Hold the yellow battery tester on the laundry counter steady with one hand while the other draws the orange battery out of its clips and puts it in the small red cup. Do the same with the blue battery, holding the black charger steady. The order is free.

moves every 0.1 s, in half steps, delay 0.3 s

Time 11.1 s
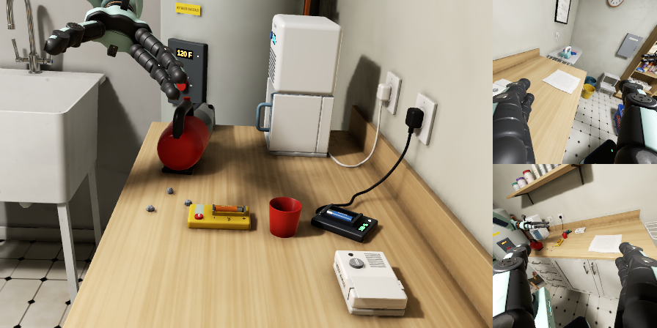C523 R359528315587524544534537413152t500408677i515590678m485590678e227476322 L451543434521524405409469472152t500592677i515409678m485409678e376479455

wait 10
R506504507t500504500i500497500m500497500 L502502500t500496500i500504500m500504500
R514508516500498498500t500507500i500493500m500493500 L502504502502498502500t500493500i500508500m500508500
R521514522t500510500i500490500m500490500 L505506503505496505500t500490500i500510500m500510500
R524516528498496498500t500510500i500489500m500489500 L507508503505494505500t500489500i500510500m500510500
R532520536498496498500t500509500i500490500m500490500 L511512504508494507500t500491500i500510500m500510500
R540526545497494497500t500507500i500490500m500490500 L511514506510492508500t500492500i500511500m500511500
R548530551497494497500t500506499i500490499m500490499 L515516505510490510500t500494500i500511500m500511500
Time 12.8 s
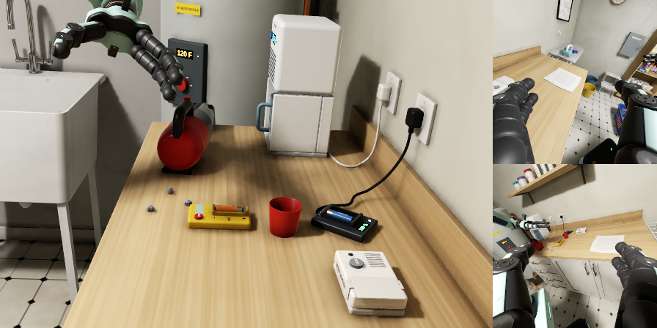C523 R363530319586523545535536414142t500417677i515581679m485581679e229476321 L452544434522527406410467470142t500583677i515419678m485419678e376479455

R549530555497494497500t500506499i500490499m500490499 L515518505513488512500t500494500i500511500m500511500
R549532555497494497500t500507500i500489500m500489500 L518522506515488511500t500494500i500511500m500511500
R551532555497494497500t500507500i500489500m500489500 L518522508513488512500t500493500i500511500m500511500
R551532557497494497500t500508500i500489500m500489500 L518522508513488512500t500492500i500511500m500511500
R551532557495494495500t500508500i500488500m500488500 L518522508515488513500t500492500i500511500m500511500
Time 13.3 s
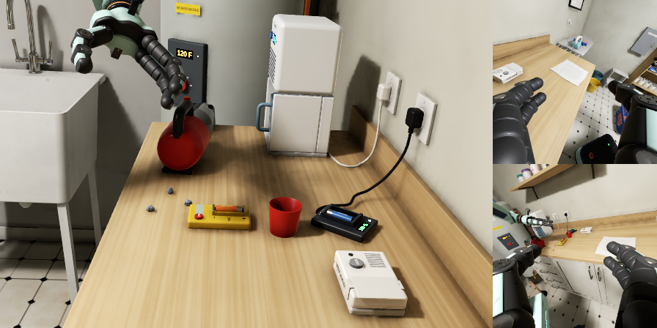C523 R374537332584522549541532415115t500428676i515566678m485566678e241474314 L456549436527537411417463459114t500572677i515435678m485435678e375478453

R549532555495494495500t500509500i500488500m500488500 L518522506515488513500t500491499i500512498m500512498
R551532555497494497500t500509500i500488500m500488500 L518522506515488513500t500491499i500512493m500512493
R551530557497494497500t500509500i500488500m500488500 L518522506515488511500t500491499i500512488m500512488
R551530555497494495500t500509500i500488500m500488500 L520522506515488511500t500491500i500511485m500511485
R551532555497494495500t500509500i500488500m500488500 L518520506513488514500t500490498i500510488m500510488
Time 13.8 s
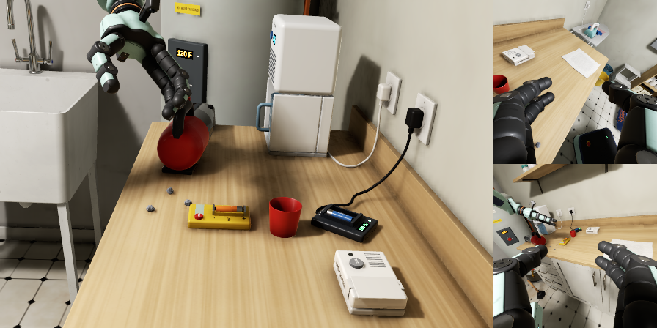C523 R388546347582521554548528417086t500440677i515549678m485549678e262473307 L461556438531551420426460446085t500560677i515452677m485452677e374477452

R551532555497494497500t500510500i500488500m500488500 L518520506515488513500t500489492i500509493m500509493
R551532557497494497500t500511500i500488500m500488500 L520522506515486511500t500489487i500510497m500510497
R551530555497494497500t500512500i500488500m500488500 L520522508515486511500t500490484i500510499m500510499
R549530555497494497500t500512500i500488500m500488500 L518522506513488514500t500490489i500511500m500511500
R549530555497494497500t500512500i500488500m500488500 L520522506513488514500t500491494i500505500m500505500
